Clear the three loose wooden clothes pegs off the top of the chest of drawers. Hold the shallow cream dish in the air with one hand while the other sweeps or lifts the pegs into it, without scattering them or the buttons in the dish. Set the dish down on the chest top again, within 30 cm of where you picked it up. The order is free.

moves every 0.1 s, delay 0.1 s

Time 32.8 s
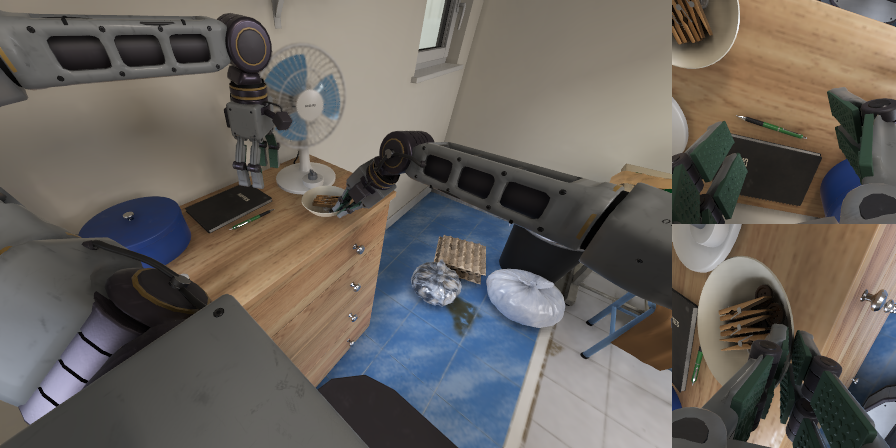C540 R507594378455580538561559448006e584540268 L460567375493600502482500402080e389510305

R496499497
R491502495
R484506493501500501500
R478509492 L500498499
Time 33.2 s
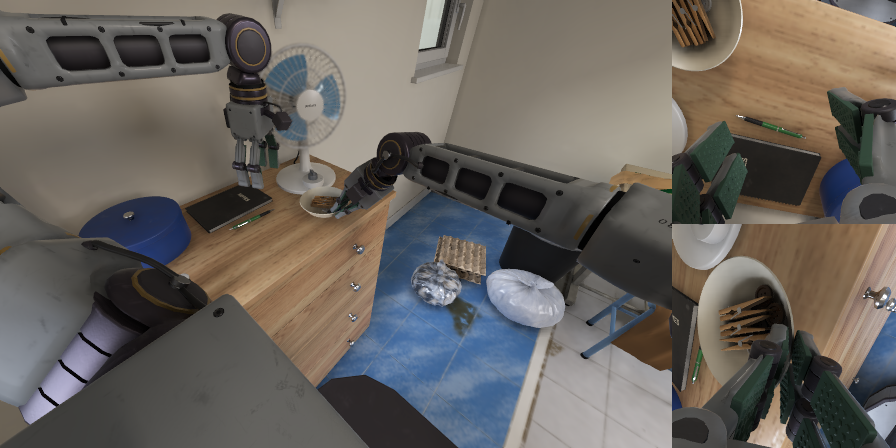C540 R504595377455580539561560448006e583540269 L460567375493600502482500402080e389510305

R480514492
R487517494501500500500
R493517495
R497513497
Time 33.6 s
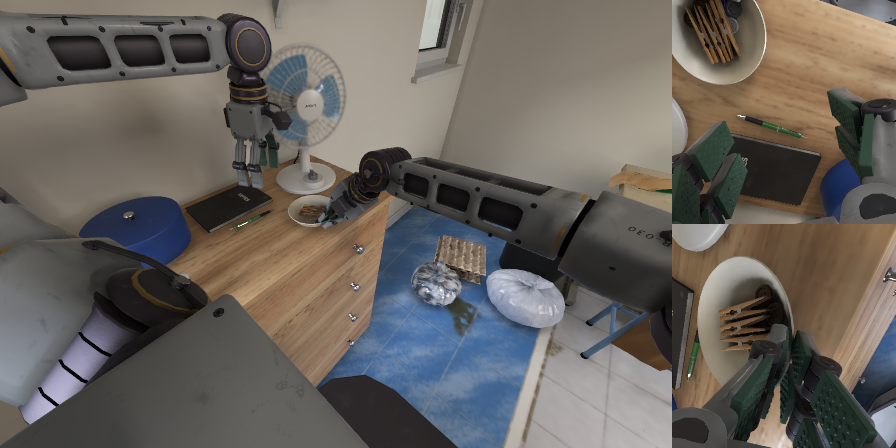C540 R497601375454580539561560448006e582541270 L460567375493600502482500402080e389510305

R500509498
R500507498
R500503498
hold
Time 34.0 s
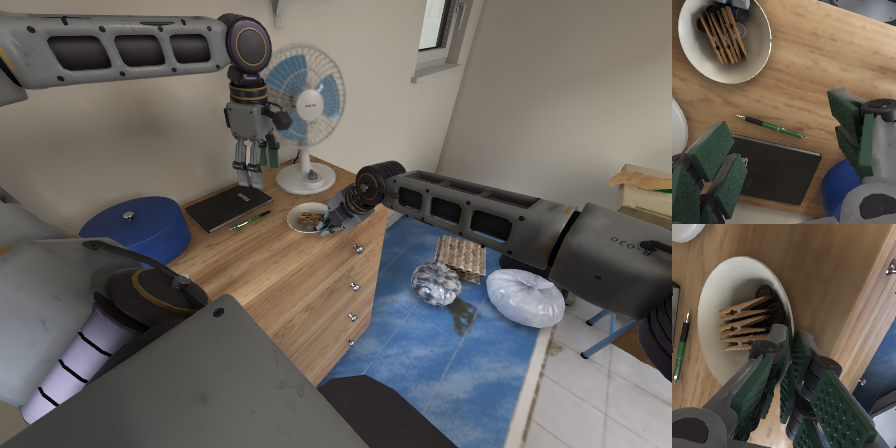C540 R496607375454580539561560448006e581544270 L460567375493600502482500402080e389510305

R501498499
hold
R500498498500500500510
hold
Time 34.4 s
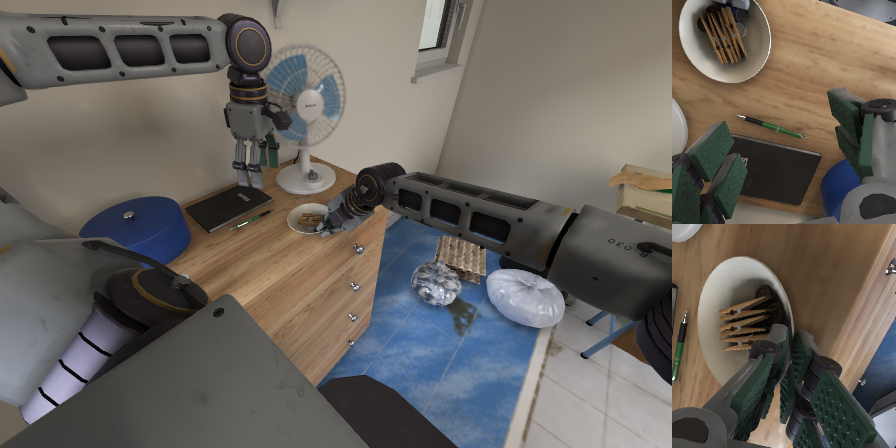C540 R497607375454580539561560448006e581544270 L460567375493600502482500402080e389510305

hold
hold
hold
R503493496
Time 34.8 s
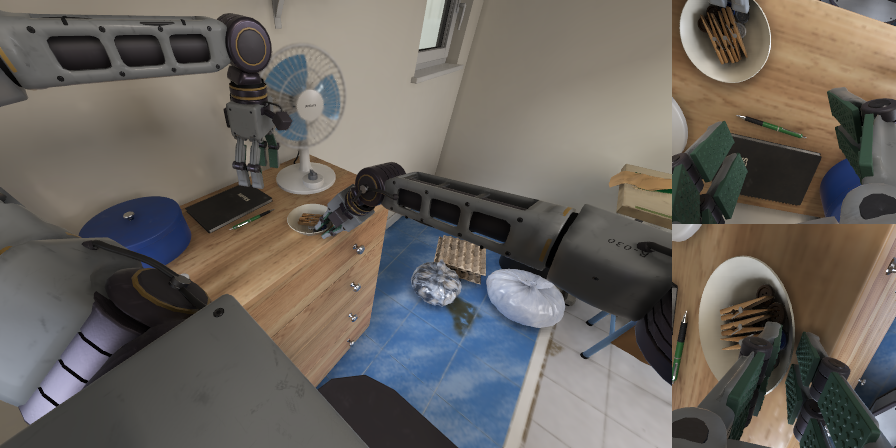C540 R496607375454580539561560448016e581544271 L460567375493600502482500402080e389510305

R508486492
R512478489
R513472486
R515466484
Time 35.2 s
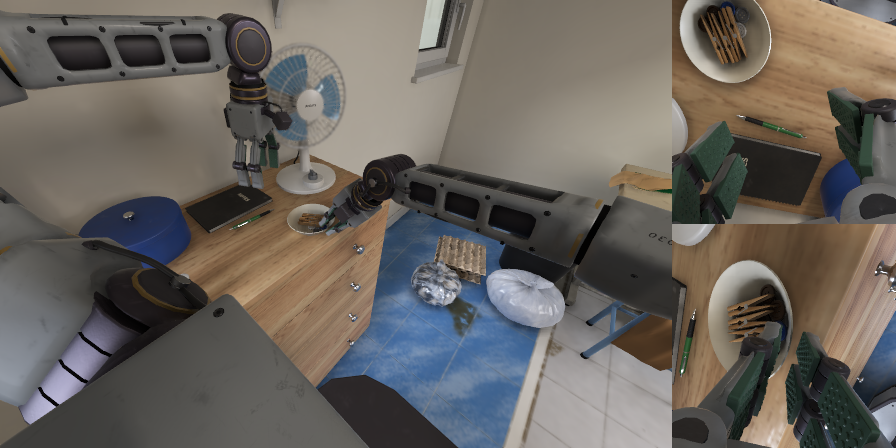C540 R500601372454580539561560448016e585540268 L460567375493600502482500402080e389510305

R517462482500500500540
R518460482500500500540
R517461483500500500540e515481486
R514469486500500500540e511486489
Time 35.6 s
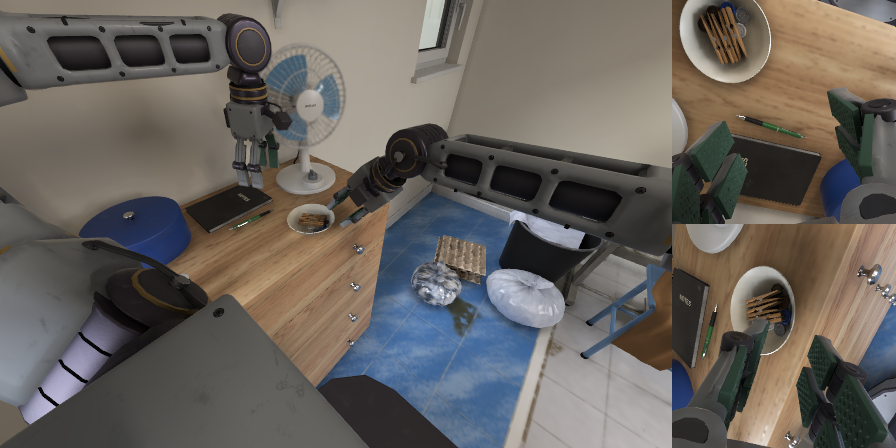C540 R508585365454579540560561448046e594532262 L460567375493600502482500402080e389510306

R509478490500499500524e507493493
R505488494
hold
hold
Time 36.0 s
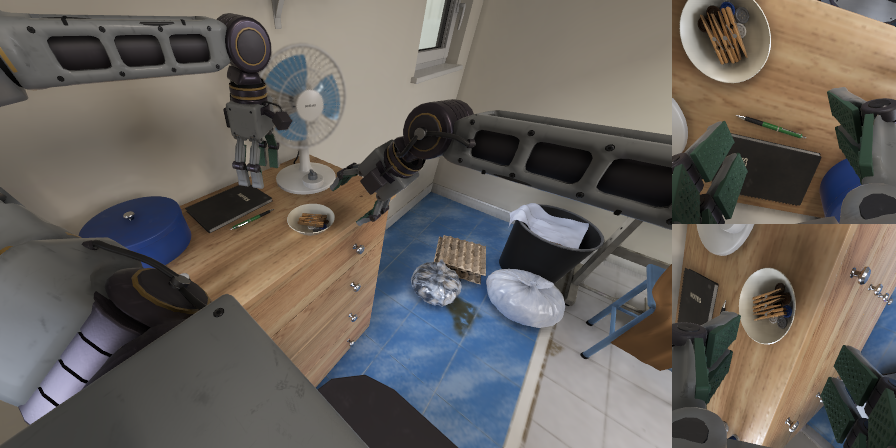C540 R511577362454580540561561449080e599526258 L460567375493600502482500402080e389510306

hold
hold
hold
hold
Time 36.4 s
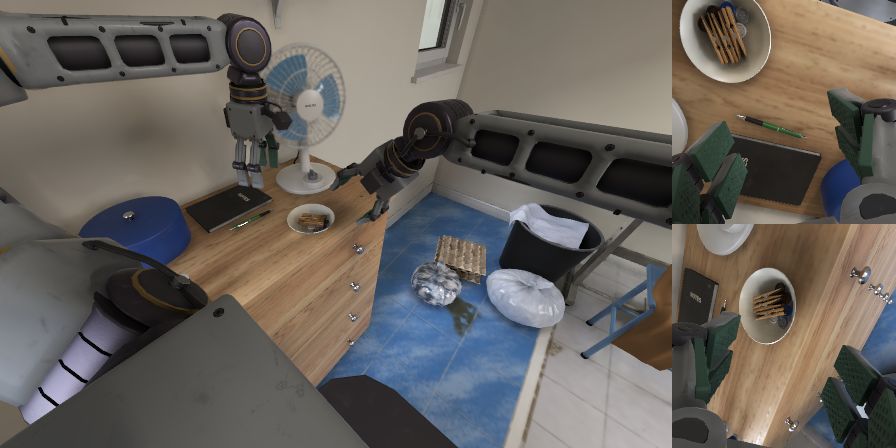C540 R511577362454580539561560449080e599526258 L460567375493600502482500402080e389510306

hold
hold
hold
hold
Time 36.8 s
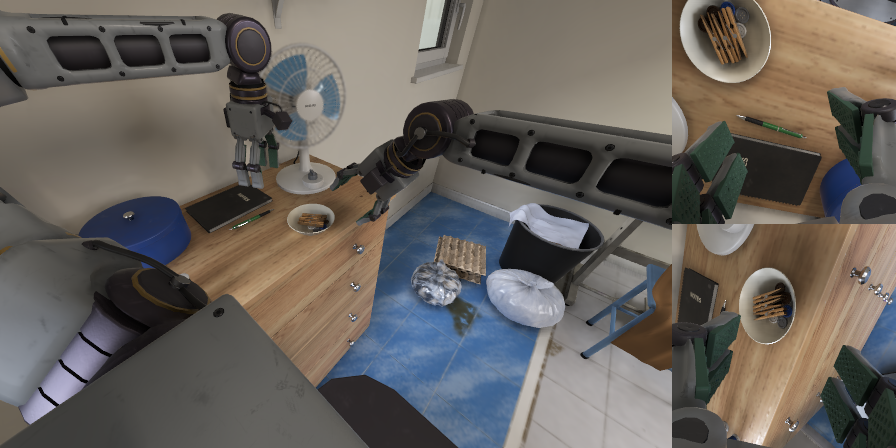C540 R511577362454580539561561449080e599526258 L460567375493600502482500402080e389510306

done
